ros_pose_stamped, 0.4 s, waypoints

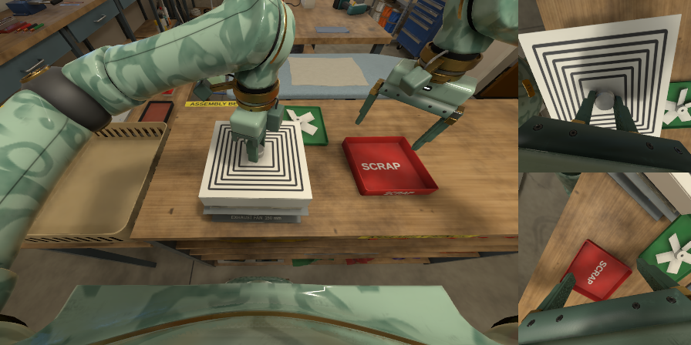R 439 -278 186, -1 0 -100, 65 76 0, 110. L 407 5 159, 0 0 -100, 94 -34 -1, 33. Base. Camera 158 0 448, 55 0 -84, 0 -100 0
right_pose: {position: {x: 0.4393, y: -0.2775, z: 0.1861}, orientation: {x: -0.346, y: -0.938, z: 0.001, w: 0.004}}
right_gripper: {position: 0.1100}
left_pose: {position: {x: 0.4069, y: 0.0055, z: 0.1589}, orientation: {x: -0.819, y: -0.574, z: 0.001, w: 0.002}}
left_gripper: {position: 0.0329}
base: {forward: 0.0000, left: 0.0000, turn_left: 0.000}

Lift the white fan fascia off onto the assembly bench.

right_pose: {position: {x: 0.4390, y: -0.2775, z: 0.1863}, orientation: {x: -0.346, y: -0.938, z: 0.001, w: 0.004}}
left_pose: {position: {x: 0.4616, y: 0.0389, z: 0.1946}, orientation: {x: -0.819, y: -0.574, z: 0.001, w: 0.002}}
left_gripper: {position: 0.0230}
base: {forward: -0.0001, left: 0.0000, turn_left: 0.000}
